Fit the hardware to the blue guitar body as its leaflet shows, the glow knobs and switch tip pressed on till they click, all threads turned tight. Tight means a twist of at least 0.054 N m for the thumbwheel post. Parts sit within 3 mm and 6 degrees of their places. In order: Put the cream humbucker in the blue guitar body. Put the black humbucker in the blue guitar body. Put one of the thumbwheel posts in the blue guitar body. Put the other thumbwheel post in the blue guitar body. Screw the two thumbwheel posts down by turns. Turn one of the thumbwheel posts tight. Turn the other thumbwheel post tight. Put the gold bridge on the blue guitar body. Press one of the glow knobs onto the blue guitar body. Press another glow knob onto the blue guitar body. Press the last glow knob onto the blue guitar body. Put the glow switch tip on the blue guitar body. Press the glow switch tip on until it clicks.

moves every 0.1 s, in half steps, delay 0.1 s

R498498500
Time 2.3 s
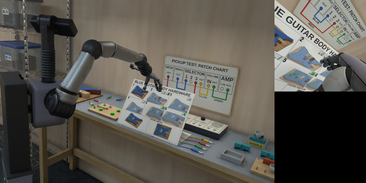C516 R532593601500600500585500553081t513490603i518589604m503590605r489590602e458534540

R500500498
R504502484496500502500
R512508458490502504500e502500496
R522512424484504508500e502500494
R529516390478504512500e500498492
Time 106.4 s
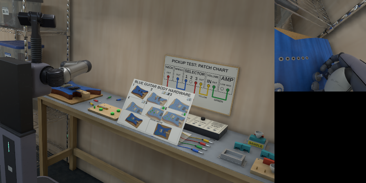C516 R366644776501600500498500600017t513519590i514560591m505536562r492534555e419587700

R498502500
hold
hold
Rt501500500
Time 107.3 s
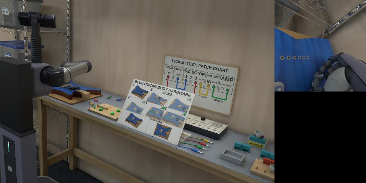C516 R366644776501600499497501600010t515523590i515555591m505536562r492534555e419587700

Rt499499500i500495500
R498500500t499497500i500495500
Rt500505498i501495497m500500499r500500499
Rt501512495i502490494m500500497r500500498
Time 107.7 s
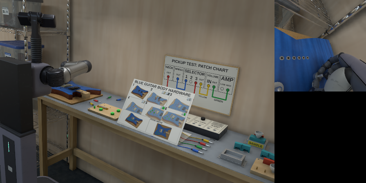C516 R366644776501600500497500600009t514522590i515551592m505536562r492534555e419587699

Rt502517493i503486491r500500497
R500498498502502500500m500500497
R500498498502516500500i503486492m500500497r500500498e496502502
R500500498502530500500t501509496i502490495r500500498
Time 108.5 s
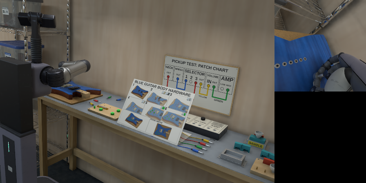C516 R366644776500600500519500598006t513525590i516551592m505537555r492534550e417587701

R498500498500552500500t503508496i502491495r500501498
R498500498500552500500t503510496i502489494m500501498
R498500498500552500500t504512495i502488493r500501499
R498500498500552500500t504513494i502486492
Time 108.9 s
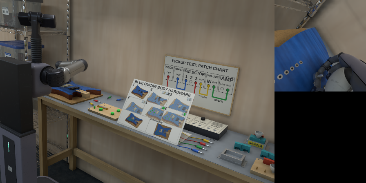C516 R366644776500600500545500589006t512525590i515551591m505537553r492535548e411587703

R498500498500552500500t505515493i503485491r500501499e458506514
R498500500500498500500t506516492
Ri502485490
hold
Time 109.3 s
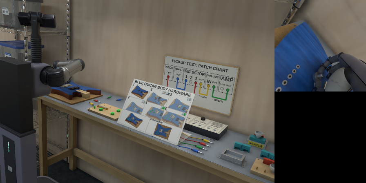C516 R366644775500600500560500580006t511526590i516550592m505538553r492536547e406587705

R498500500
hold
Rt506515493i503486492
R498498500t503507497i501493497
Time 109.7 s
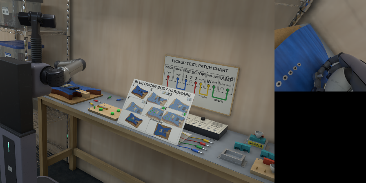C516 R366644776500600500554500584006t512525590i515550591m505538553r492536547e408586704

Rt500499500i501500500
R498496500t500498500i500502500
R498494500t500497500i500503500
R498480498t500496500i500504500
R498460498t500494500i499508500m500499503r500499503
R494452492500492500500t502497500i499506500m500500505r500499504
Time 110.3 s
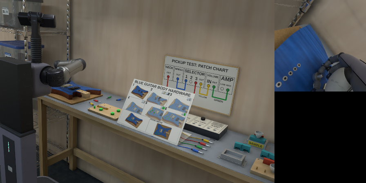C516 R366643776500600500554500584011t511522590i515553592m505538553r492536547e408586704

R488456484500480500500m500500505r500500505
R482472476500466500500t502500500m500500505r500499505e530488486
R478486470500458500500m500500504r500499504e536494484
R476494468500452500500m500500504r500499503e538500484
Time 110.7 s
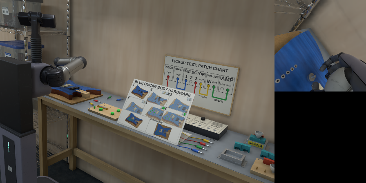C516 R365637774500600500547500588017t513519590i514559592m505537558r492535552e410582703

R474498466500450500500e536500484
R474500466500450500500e534500484
R474500466502450500500e532500484
R474500466502452500500e532504484
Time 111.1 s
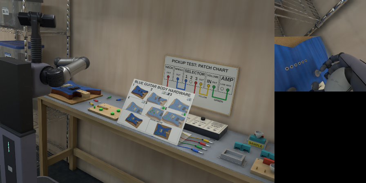C516 R361636769500600500522500598017t513519590i514559592m505537562r492534555e416582700

R474500468500452500500
R476500470500456500500
R478500474500460500500
R484512478500468500500
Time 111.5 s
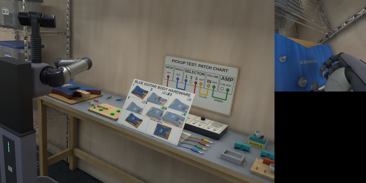C516 R357637764500600500496500600017t513519590i514559592m505537562r492534555e420582698

R488528484500478500500
R494540490
R496544496500494500500e502528504
R498534498
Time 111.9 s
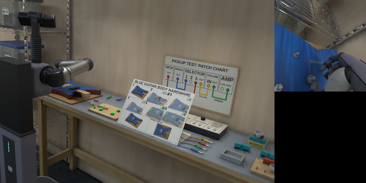C516 R355640761500600501482500598017t513519590i514559592m505537562r492534555e422584697

hold
hold
R498502498
hold
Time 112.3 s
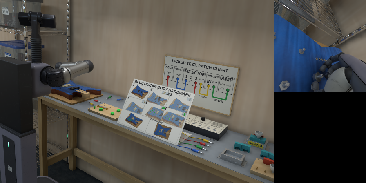C516 R355644761500600500481500598017t513519590i514559592m505537562r492534555e423587697

hold
R498498500t501502500i500498500
Rt501505500i500495500
hold
Ri500495500
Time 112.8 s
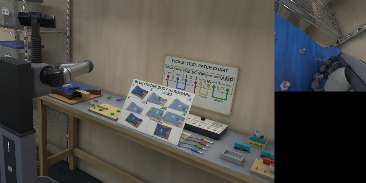C516 R355644761500600500481500598012t514522590i514556592m505537562r492534555e422587698

R500500500t500502500i501495500
Rt500497500i501495500
Ri501495500
Rt500499500i500499500
